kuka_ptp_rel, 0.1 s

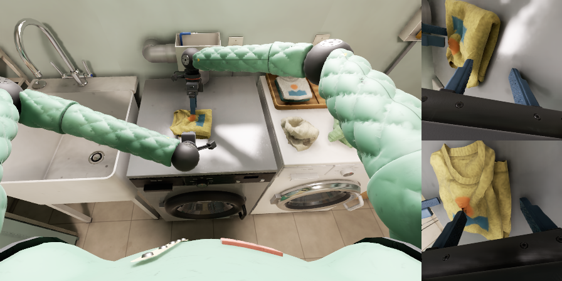R joints 77 11 -103 69 -71 87 -35, 764 80 42, -50 0 -87, 87 0 -50, 88. L joints 71 37 -117 130 7 -87 21, 580 80 42, 72 0 -70, -70 0 -72, 60. Torso joints 827. Base. Head 0 56. Camera 138 3 723, 55 0 -83, 0 -100 0

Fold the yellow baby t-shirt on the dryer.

R: PTP_REL {A1 0.37, A2 0.14, A3 -0.90, A4 0.74, A5 0.57, A6 -0.80, A7 0.28}
L: PTP_REL {A1 -0.20, A2 -0.03, A3 -0.18, A4 0.17, A5 -0.72, A6 -0.41, A7 0.21}
